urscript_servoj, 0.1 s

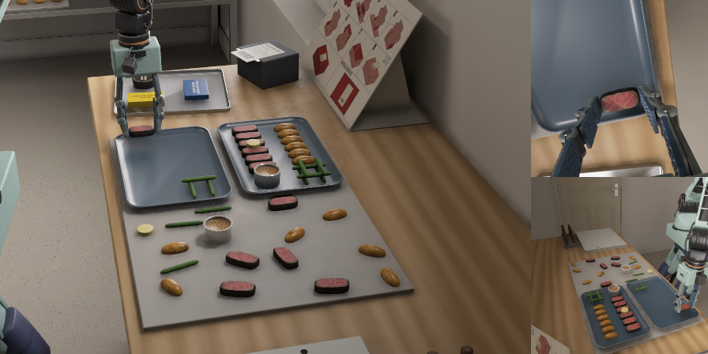R joints -72 48 -14 85 14 48 134, 289 509 65, 1 0 -100, -98 -17 -1, 55. Torso joints 382. Base. Camera 410 -1186 894, 7 87 -50, 100 -8 0
servoj([-1.2638, 0.8445, -0.2446, 1.4786, 0.2373, 0.8456, 2.3358])
rq_move(153)
set_torso([0.382])
set_base([0.000, 0.000, 0.0000])

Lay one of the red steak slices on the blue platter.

servoj([-1.2630, 0.8499, -0.2424, 1.4764, 0.2487, 0.8382, 2.3500])
rq_move(156)
